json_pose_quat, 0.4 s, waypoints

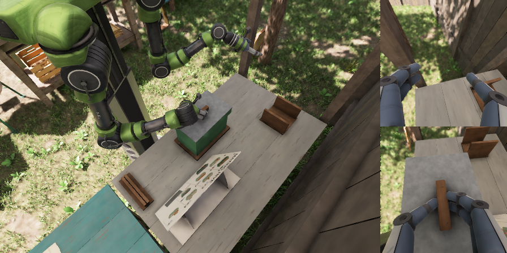R 335 30 231, 34 53 -78, 87 -49 5, 13, tips 0 -17 144, 12 13 146, -12 13 146. L 512 444 324, 58 58 -57, 71 -71 0, 89, tips 0 54 146, 12 -53 147, -12 -53 147. Base. Camera 521 -575 1090, -21 50 -84, 95 29 -6
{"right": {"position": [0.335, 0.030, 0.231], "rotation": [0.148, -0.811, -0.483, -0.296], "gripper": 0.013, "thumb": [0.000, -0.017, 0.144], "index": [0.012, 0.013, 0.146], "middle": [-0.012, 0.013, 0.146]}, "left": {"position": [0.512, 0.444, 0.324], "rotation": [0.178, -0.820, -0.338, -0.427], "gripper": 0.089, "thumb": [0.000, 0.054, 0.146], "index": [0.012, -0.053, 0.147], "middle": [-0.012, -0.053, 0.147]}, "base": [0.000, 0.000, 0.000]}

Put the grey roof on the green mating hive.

{"right": {"position": [0.334, 0.029, 0.223], "rotation": [0.141, -0.812, -0.481, -0.298], "gripper": 0.000, "thumb": [0.000, 0.012, 0.128], "index": [0.012, -0.014, 0.132], "middle": [-0.012, -0.013, 0.133]}, "left": {"position": [0.512, 0.445, 0.324], "gripper": 0.090}}
